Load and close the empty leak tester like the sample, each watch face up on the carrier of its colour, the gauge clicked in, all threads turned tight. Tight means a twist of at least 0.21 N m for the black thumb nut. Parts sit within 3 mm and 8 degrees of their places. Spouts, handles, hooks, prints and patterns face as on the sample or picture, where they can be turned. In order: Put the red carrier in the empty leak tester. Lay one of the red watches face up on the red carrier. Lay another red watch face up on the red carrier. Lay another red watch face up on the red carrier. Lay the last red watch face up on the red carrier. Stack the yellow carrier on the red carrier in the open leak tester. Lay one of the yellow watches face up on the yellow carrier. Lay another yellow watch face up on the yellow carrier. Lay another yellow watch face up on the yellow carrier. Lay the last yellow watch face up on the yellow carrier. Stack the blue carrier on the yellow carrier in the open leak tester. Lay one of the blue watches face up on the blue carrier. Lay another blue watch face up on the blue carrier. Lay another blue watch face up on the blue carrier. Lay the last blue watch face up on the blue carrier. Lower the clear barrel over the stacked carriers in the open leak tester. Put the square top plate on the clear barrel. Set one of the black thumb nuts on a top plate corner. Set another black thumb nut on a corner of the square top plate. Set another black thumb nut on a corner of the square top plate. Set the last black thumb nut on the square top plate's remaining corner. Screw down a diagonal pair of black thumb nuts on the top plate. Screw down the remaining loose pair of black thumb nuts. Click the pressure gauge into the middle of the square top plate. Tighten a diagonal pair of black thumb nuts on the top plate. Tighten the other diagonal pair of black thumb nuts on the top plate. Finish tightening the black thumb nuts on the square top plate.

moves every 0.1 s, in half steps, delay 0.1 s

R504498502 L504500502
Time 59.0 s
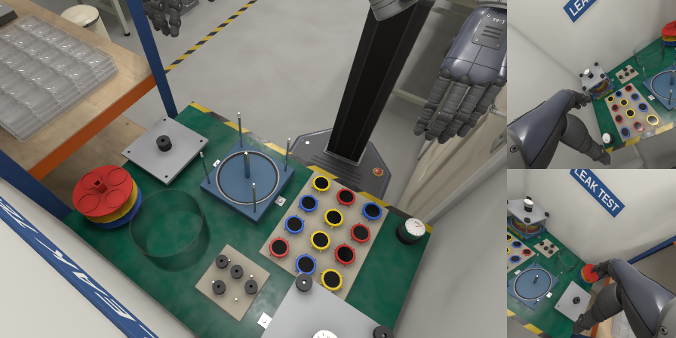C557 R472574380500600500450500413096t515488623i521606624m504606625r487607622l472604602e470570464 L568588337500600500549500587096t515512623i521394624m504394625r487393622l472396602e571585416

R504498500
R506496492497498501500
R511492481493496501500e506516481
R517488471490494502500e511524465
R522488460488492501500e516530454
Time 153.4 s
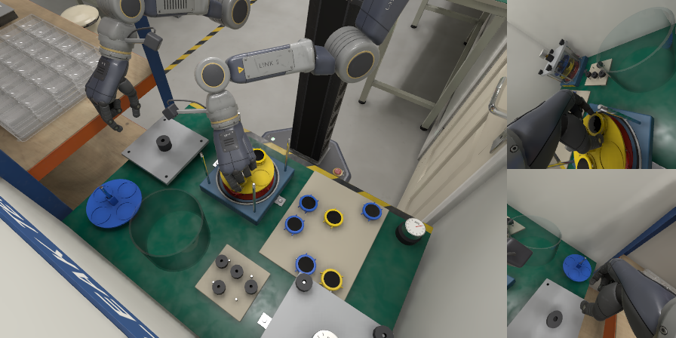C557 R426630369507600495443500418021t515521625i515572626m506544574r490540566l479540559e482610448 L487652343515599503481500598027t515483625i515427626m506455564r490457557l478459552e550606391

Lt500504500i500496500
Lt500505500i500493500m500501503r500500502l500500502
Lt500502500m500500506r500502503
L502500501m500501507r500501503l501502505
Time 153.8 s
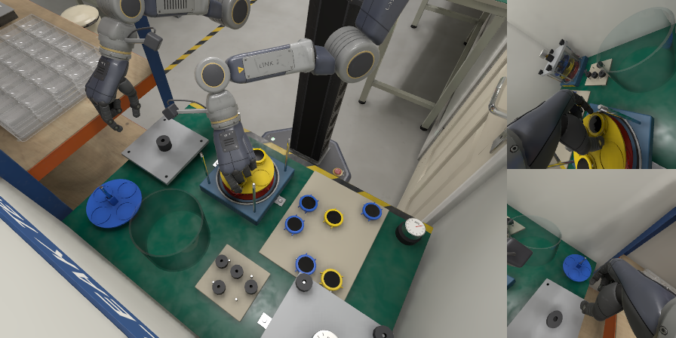C557 R426630369507600495443500418021t515521625i515572626m506544574r490540566l479540559e482610448 L487652343515599503481500598033t515488624i515422626m506456564r490457558l478459552e550606391

Li500499499m500500506r500503504l501502504
Lm500500505r500502504l500500503
L502494501m500500503l500500502
L504486502r500500502l500500502
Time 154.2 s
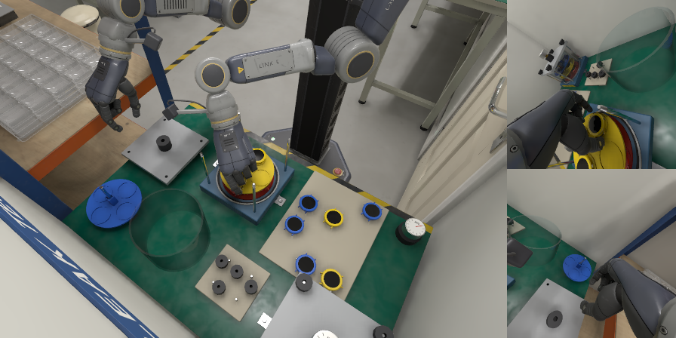C557 R426630369507600495443500418021t515521625i515572626m506544574r490540566l479540559e482610448 L487652343515599503481500598035t515488624i515419625m506456572r490461563l479461557e550606391

L504476502m500500501
L502468501r500499501
L502450501r500499501
L502428501r500499501
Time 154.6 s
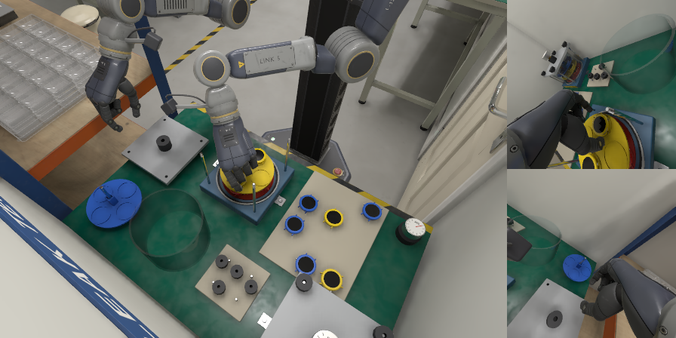C557 R426630369507600495443500418021t515521625i515572626m506544574r490540566l479540559e482610448 L487648343515599503481500598035t515488624i515419625m506456574r490460565l478461559e550606391

L505414498
L510408491500498500500
L529428474499496502500
L555464445499492506500
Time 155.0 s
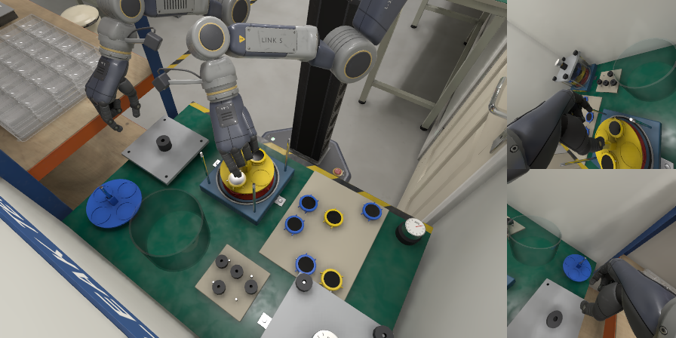C557 R426630369507600495443500418021t515521625i515572626m506544574r490540566l479540559e482610448 L488630342515599503480500598035t515488624i515419625m506456574r490460566l478461559e547604389

L574492426498490510500
L580500422496490509500
L580500422496490509500
L578498423496490509500
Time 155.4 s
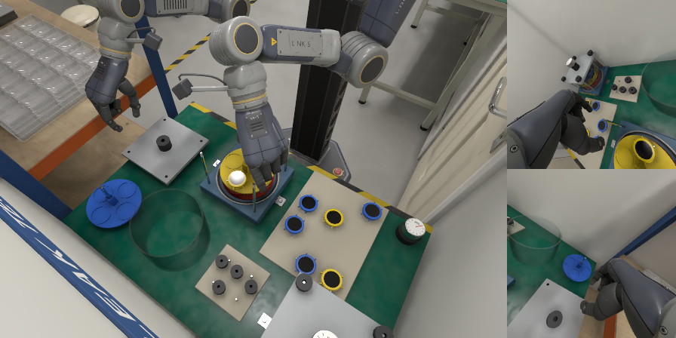C557 R426630369507600495443500418021t515521625i515572626m506544574r490540566l479540559e482610448 L502626328509600502474500597035t515488624i515419625m506456574r490460566l478461559e555606387

L577500425496490509500
L575502424496490509500
L572516427496490509500
L567540433495490511500
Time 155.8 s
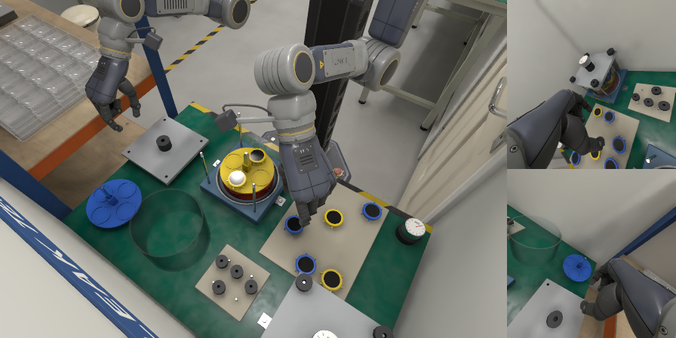C557 R426630369507600495443500418021t515521625i515572626m506544574r490540566l479540559e482610448 L519626311501600500467500594035t515488624i515419625m506456574r490460566l478461559e561608386

L560564443493488510500
L549582454493488510500
L540592463496490509500
L538592464496490509500
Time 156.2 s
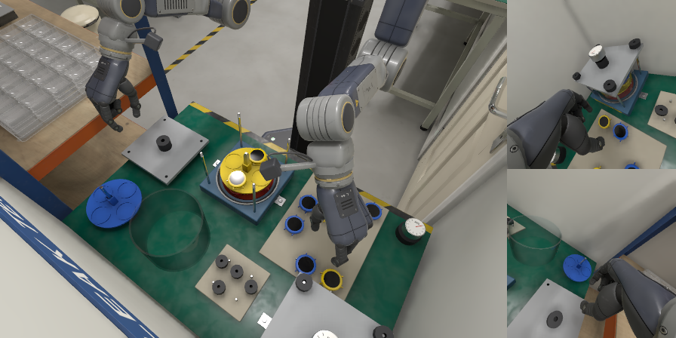C557 R426630369507600495443500418021t515521625i515572626m506544574r490540566l479540559e482610448 L531639297494600497459501591035t515488624i515418625m506456574r490460566l478461559e566609387

L531584470496490509500
L522568479497494507500
L513544490497496503500
L505522498497498501500
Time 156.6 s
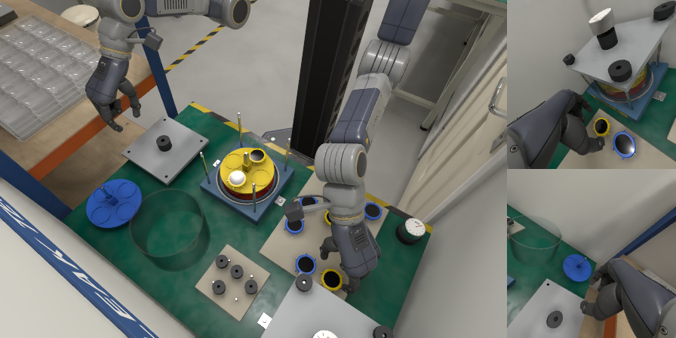C557 R426630368507600495443500418021t515521625i515572626m506544574r490540566l479540559e482610448 L538657290488599494453499588035t515488624i515418625m506456574r490460566l478461559e568610388

hold
hold
hold
hold
